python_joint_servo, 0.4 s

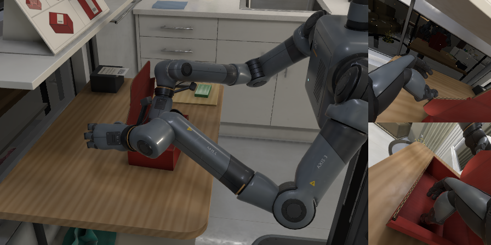R joints 34 28 -32 96 66 -79 -37, 562 -49 799, 0 -2 -100, 14 99 -2, 52, tips 17 12 124, 27 80 125, 6 82 124, -16 81 121. L joints 20 23 -10 103 40 -47 63, 688 134 937, 30 -85 -43, -94 -33 0, 43, tips 16 -17 124, 26 -77 125, 6 -77 125, -15 -77 121. Torso joints 586. Base. Camera 372 998 1487, 10 -85 -51, -99 -12 1
right.servo_j([0.602, 0.495, -0.553, 1.681, 1.149, -1.376, -0.652])
right.gripper.move(0.052)
right.move_thumb(0.017, 0.012, 0.124)
right.move_index(0.027, 0.080, 0.125)
right.move_middle(0.006, 0.082, 0.124)
right.move_ring(-0.016, 0.081, 0.121)
left.servo_j([0.347, 0.400, -0.173, 1.797, 0.705, -0.818, 1.099])
left.gripper.move(0.043)
left.move_thumb(0.016, -0.017, 0.124)
left.move_index(0.026, -0.077, 0.125)
left.move_middle(0.006, -0.077, 0.125)
left.move_ring(-0.015, -0.077, 0.121)
torso.move(0.586)
base.move(0.000, 0.000, 0.000)

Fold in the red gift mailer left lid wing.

right.servo_j([0.604, 0.491, -0.572, 1.662, 1.134, -1.375, -0.653])
right.gripper.move(0.056)
right.move_thumb(0.017, 0.013, 0.124)
right.move_index(0.028, 0.087, 0.125)
right.move_middle(0.006, 0.082, 0.126)
left.servo_j([0.269, 0.435, -0.193, 1.922, 0.816, -0.847, 1.039])
left.gripper.move(0.041)
left.move_thumb(0.017, -0.018, 0.124)
left.move_index(0.026, -0.075, 0.125)
left.move_middle(0.006, -0.076, 0.125)
left.move_ring(-0.015, -0.075, 0.121)
